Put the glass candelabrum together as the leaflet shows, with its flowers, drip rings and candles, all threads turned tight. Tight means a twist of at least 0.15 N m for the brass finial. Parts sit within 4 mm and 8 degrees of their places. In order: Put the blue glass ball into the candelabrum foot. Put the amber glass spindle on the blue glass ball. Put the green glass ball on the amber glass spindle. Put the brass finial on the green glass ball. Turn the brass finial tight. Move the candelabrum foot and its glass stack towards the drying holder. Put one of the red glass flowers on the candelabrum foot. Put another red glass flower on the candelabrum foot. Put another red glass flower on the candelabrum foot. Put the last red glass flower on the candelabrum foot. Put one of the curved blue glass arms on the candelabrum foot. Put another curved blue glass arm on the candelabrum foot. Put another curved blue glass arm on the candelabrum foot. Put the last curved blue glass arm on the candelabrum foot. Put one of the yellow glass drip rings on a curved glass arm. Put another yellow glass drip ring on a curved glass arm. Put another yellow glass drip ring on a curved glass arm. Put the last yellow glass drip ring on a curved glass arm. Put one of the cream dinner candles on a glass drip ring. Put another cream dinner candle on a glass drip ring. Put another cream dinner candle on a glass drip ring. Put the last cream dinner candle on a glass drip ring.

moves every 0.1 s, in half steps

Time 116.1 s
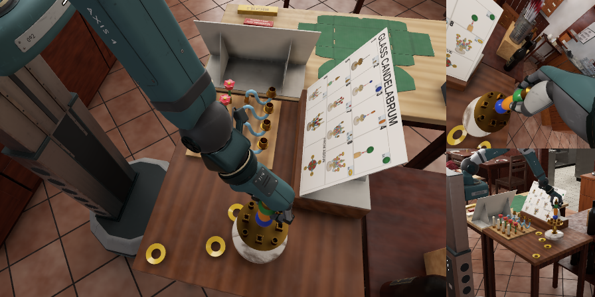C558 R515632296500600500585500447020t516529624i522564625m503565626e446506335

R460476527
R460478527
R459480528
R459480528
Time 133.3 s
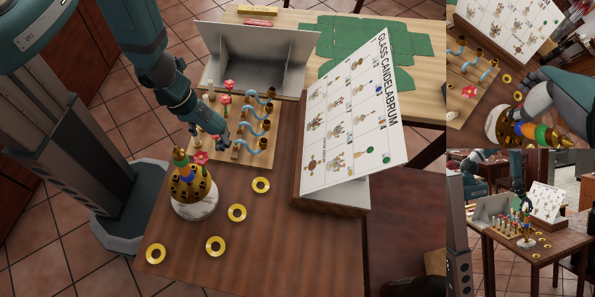C558 R484644345481597513589523461053t515512624i521581625m504581625e450500351

R522522521533552530500
R519524518529554531500
R514524517524556533500
R513524516520558532500
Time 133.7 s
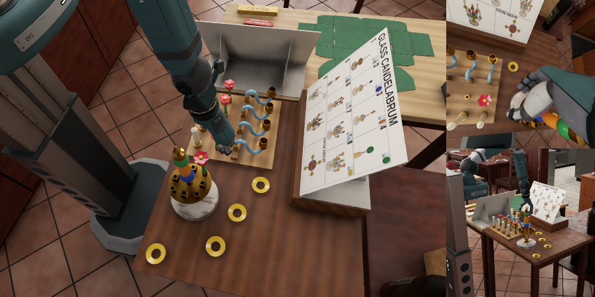C558 R487649350470586542559551438053t515512624i521581625m504581625e454505352

R513524516516558534500
R510524516511556537500
R509524518507556539500
R508522519501556540500
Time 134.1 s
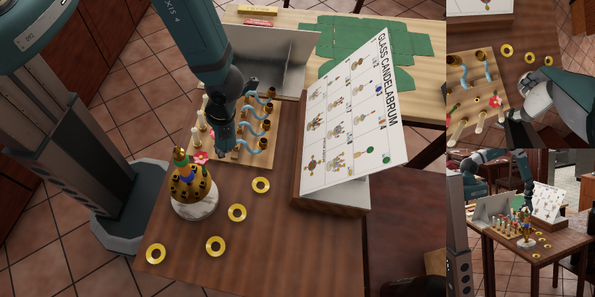C558 R490653354471573561512566426053t515512624i521581625m504581625e458515353

R508522522497554541500
R505522525493552543500
R504520527487552544500
R501518530481548544500
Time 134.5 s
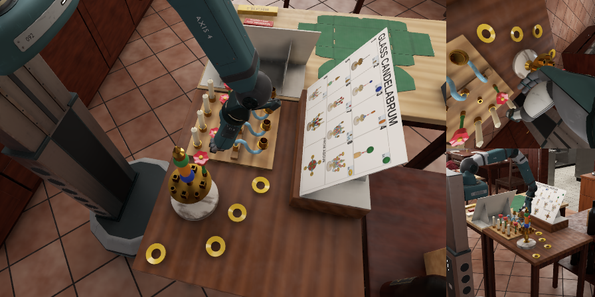C558 R491658360474569567462556427053t515512624i521581625m504581625e463528356

R498518534477544546500
R491516536472542547500
R485514537467538546500
R483520527467532540500
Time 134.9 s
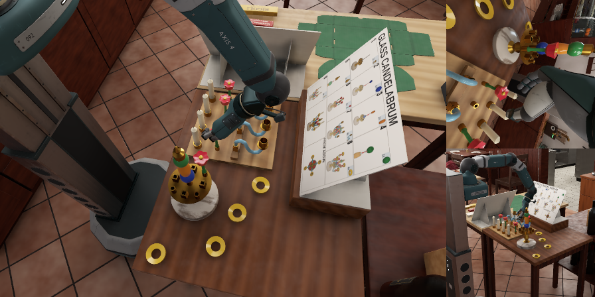C558 R489661368469574560427521435053t515512624i521581625m504581625e466544363

R484526516472526534500
R489526504480518525500
R494520501487512515500
R498512499
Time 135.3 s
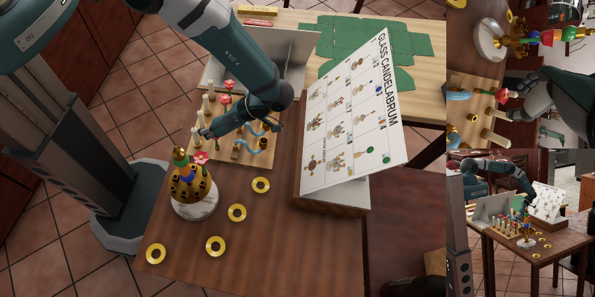C558 R486666369463576553418500443053t515512624i521581625m504581625e465560366

R498504499499502502500
hold
hold
hold
R500518500
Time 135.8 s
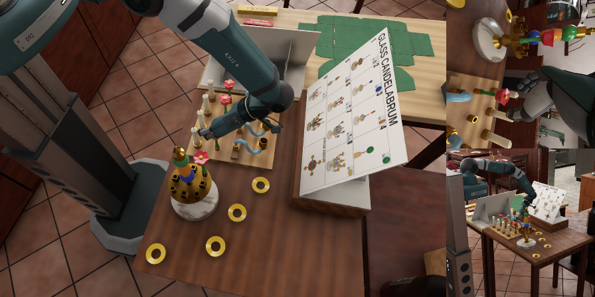C558 R486666369464577553417500444053t515512624i521581625m504581625e465561366

R498534499
R498540499
R501538498
R500532500
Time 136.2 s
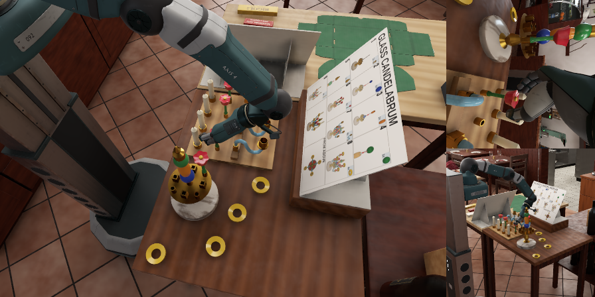C558 R486674369463576553417500444053t515512624i521581625m504581625e462572366

R500522500
hold
hold
hold
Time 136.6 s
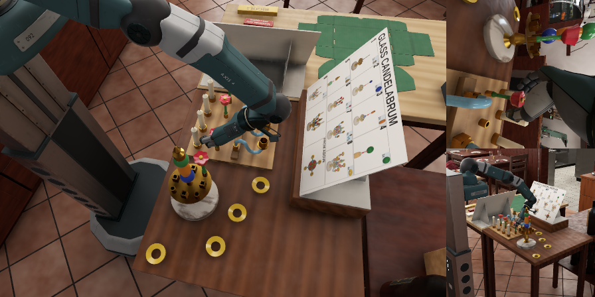C558 R486677369464577553417500444053t515512624i521581625m504581625e460576367

Rt500506500i500495500m500495500
hold
Rt500506500m500495500
Rt500504500i500496500m500495500
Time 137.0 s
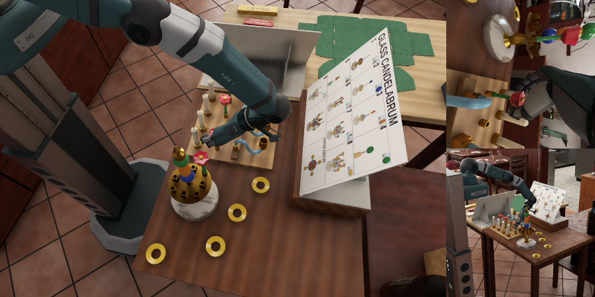C558 R486677369464577553417500444042t516518624i521576625m504576625e460576367

Rt500504500i500496500m500495500
Ri500496500m500495500
Rt499504500i500496500m500495500
Ri500497500m500495500
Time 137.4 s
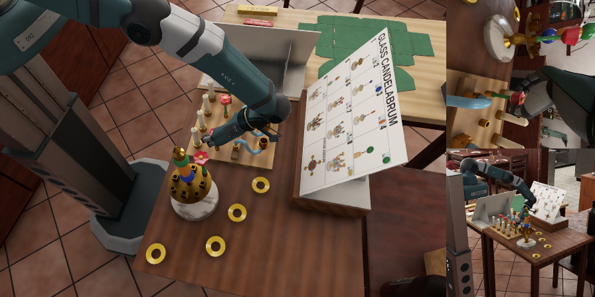C558 R486677369464577553417500444032t515522624i521571625m504569625e460576367

Rt500504500i500496500m500495500
Rt500499500m500499500
Ri500497501
Ri500497501
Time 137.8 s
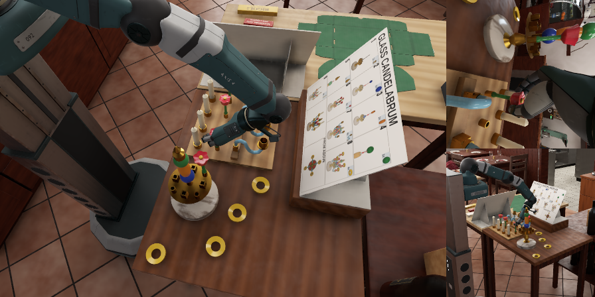C558 R486677369464577553417500444031t515522624i521567626m504568626e460576367

Ri500495500
Ri500493500
Rt500503499i500498499m500499499
Rt501508499i500497499m500497499
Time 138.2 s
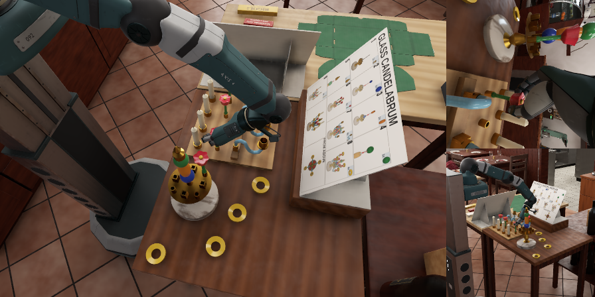C558 R486677369464577553417500444029t515521624i521564626m504567625e460576367

Rt501512498i500495498m500496499
Ri499493498
R500498500i499492498m500496499
R500488500
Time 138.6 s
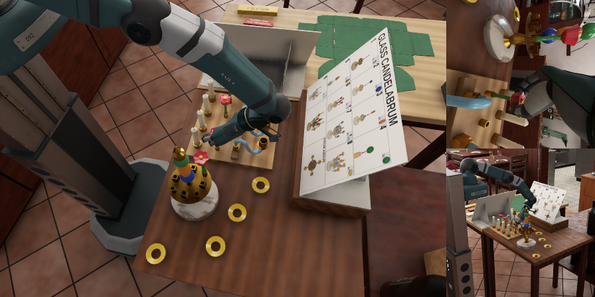C558 R486677369464577553417500444027t515523624i521564626m504566625e461576367

R500476500t501510498i500493498
R500470500
R500468500
R500466500
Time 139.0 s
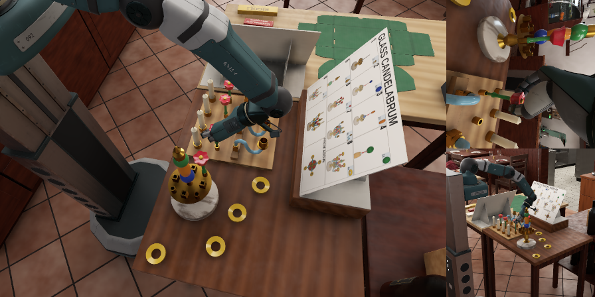C558 R486670368464577553417500444027t515523624i521564626m504566625e463567366

R500464500
R500470500
R500478500
R500488500
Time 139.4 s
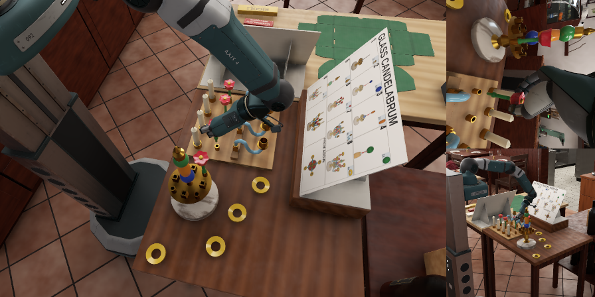C558 R486665368464577553417500444027t515523624i521564626m504566625e465559366

hold
hold
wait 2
R514490480500504500500
R529478459500510500500
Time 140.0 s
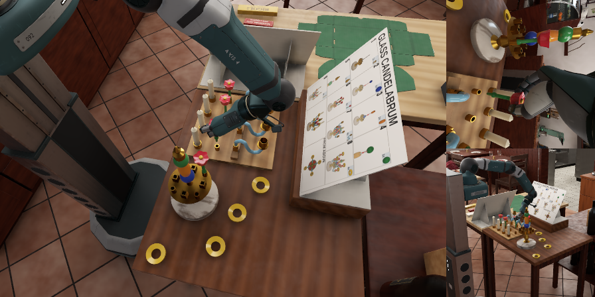C558 R488664367464577554417500445027t515523624i521564626m504566625e465559365

R537466437501514498500
R537458421501516498500
R530454413501518498500
R518452409500520500500t500512498i499492498
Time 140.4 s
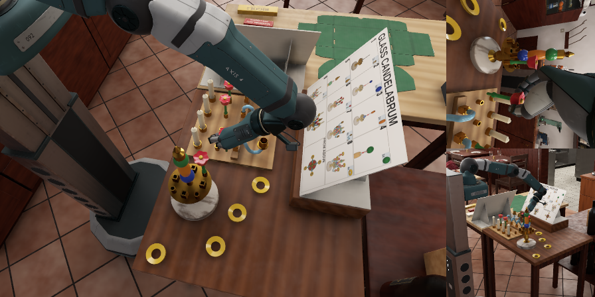C558 R495655351472576558411501455027t515523624i521564626m504566625e462563355

R504450407500520500500t500513497m500496498
R490450409500520500500t500514497i499491497
R473454410500522500500
R458458416500522500500
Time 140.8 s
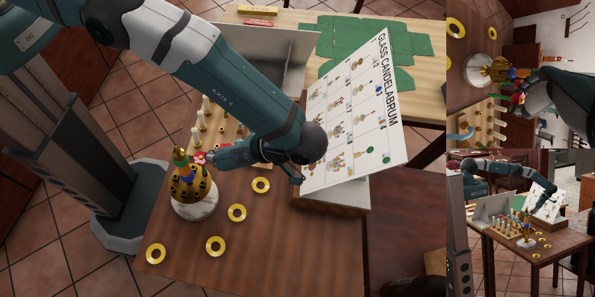C558 R494645331482576562405502470026t515523624i521564625m504566625e459558341

R440468425500522500500
R429480436500522500500
R427498453500518500500
R438514472500514500500
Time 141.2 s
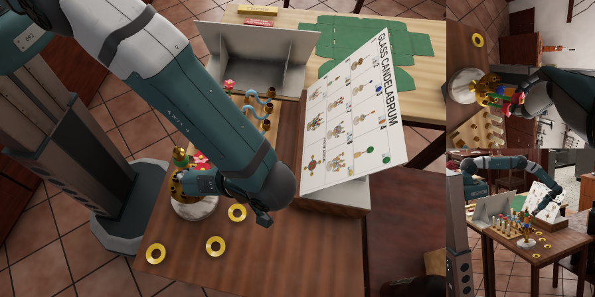C558 R480641316493576564401502486026t514523624i521564625m504566625e453543328

R461524491499508502500
R482524503
R495514506
R499504504
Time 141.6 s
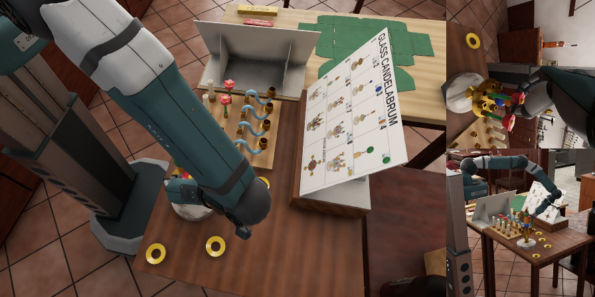C558 R474645315495576565401502490026t514523624i521564625m504566625e451542326

hold
hold
hold
R502504501496502499500
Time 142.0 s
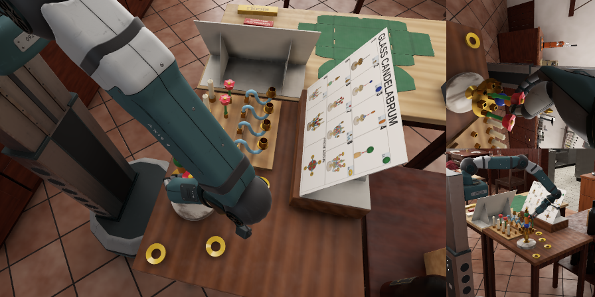C558 R474645315495576564401502490026t514523624i521564625m504566625e451542326

R502508501493504499500
R500512500
R500514500
R500520500
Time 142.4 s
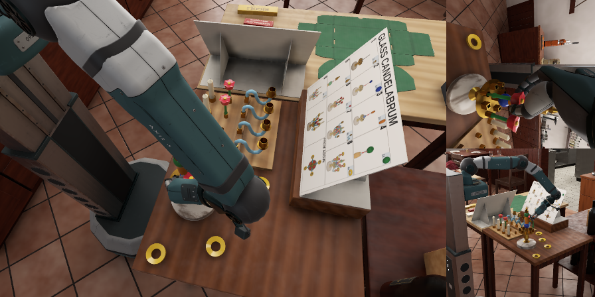C558 R474648315496578562400502491026t514523624i521564625m504566625e451543326

R500524500
R500520500
R500516500t501510498i500494498m501497499
Rt500503500i500498500m500499500
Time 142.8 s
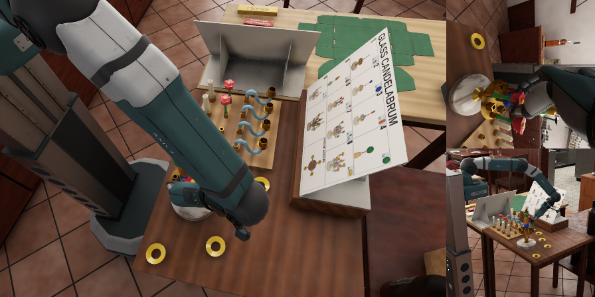C558 R474652315496578562400502491027t515523624i521564625m504566625e451548326

Rt500499500i500501500m500501500
Rt500497500i500503500m500503500
Rt500495500i500505500m500505500
Rt500492500i500512500m500508500
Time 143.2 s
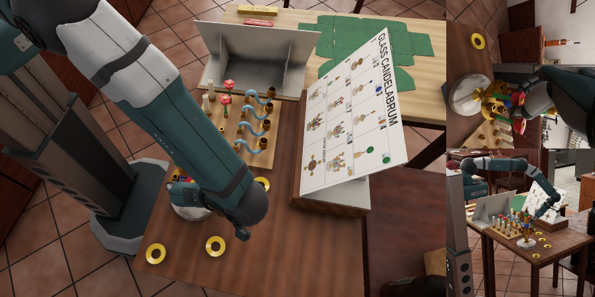C558 R474652315496578562400502491036t514519624i521569626m504571625e451548326

Rt501497500i500509500
hold
hold
Rt500501500
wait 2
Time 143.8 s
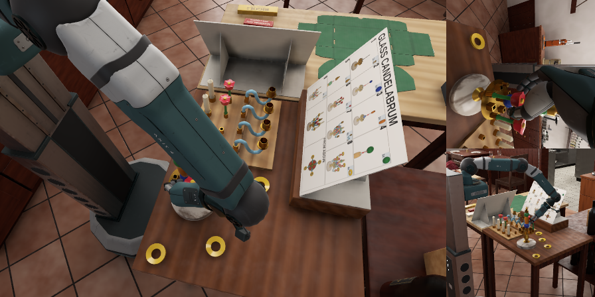C558 R474652315496578562400502491044t515517624i521576626m504576625e451548326

R501486480500504500500
R502472463500508500500t500495500i500505500m500506501
R513460462
R528454479501498498500m500504500
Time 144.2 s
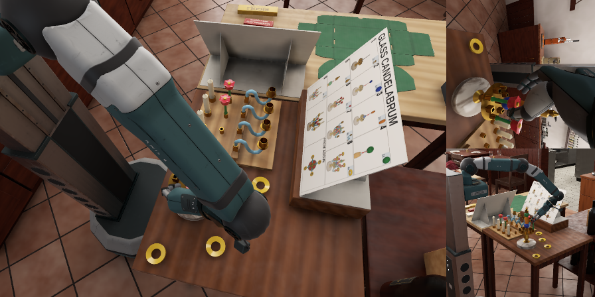C558 R475647309498578562400502495051t515514624i521580626m504580626e449547324

R546452517502486491500
R557456550502472481500
R560464575504460470500
R555474584507454464500
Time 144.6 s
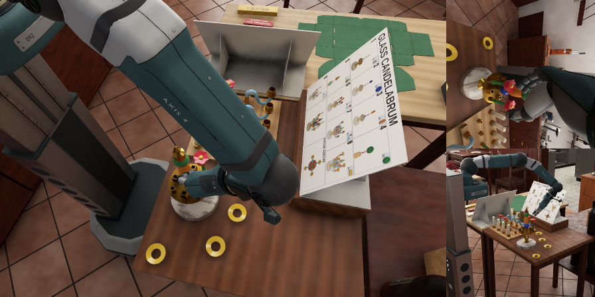C558 R487638318497577563404515476054t515512624i521581626m504581625e454536331

R548482589509448461500
R544488588508446460500
R537492587509444458500
R529496584508444460500
